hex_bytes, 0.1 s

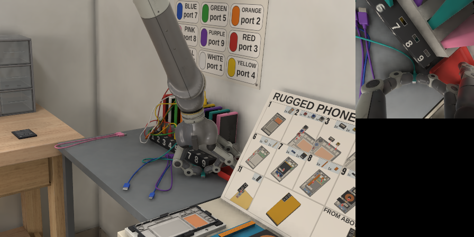R 91 465 1030, 21 96 19, 97 -20 -11, 5, tips 0 -16 157, 30 110 168, 0 13 158, -30 112 167. Base. Camera 473, 1 29 96, 100 -4 0

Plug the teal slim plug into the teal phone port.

8068077E4800800800FFF8008147FA8007DD8168008008008007EA811800800800
